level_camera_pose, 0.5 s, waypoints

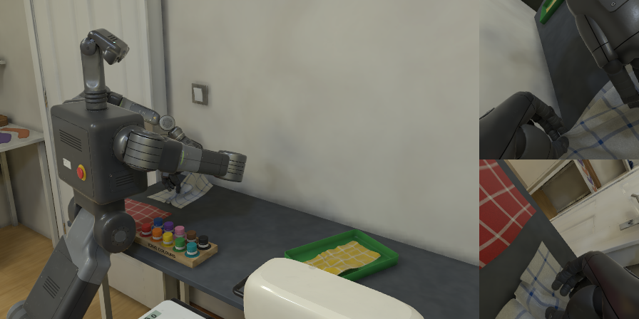R -268 784 1763, 14 96 26, -81 -5 59, 23, tips 15 28 124, 21 66 125, 4 66 125, -13 67 122, -28 68 109. L -192 737 1889, 17 96 24, -85 2 52, 0, tips 16 -42 122, 20 -57 125, 4 -56 125, -12 -51 122, -27 -53 109. Base. Camera 831, 0 35 94, 100 0 0
R433696691514596526419495559023t500500500i500500500m500500500r500500500l500500500 L452684722517596524415502552000t500500500i500500500m500500500r500500500l500500500 B500500500

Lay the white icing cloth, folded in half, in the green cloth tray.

R434696692510595530419490558025 Lt500492497i500507498m500503499l500499500
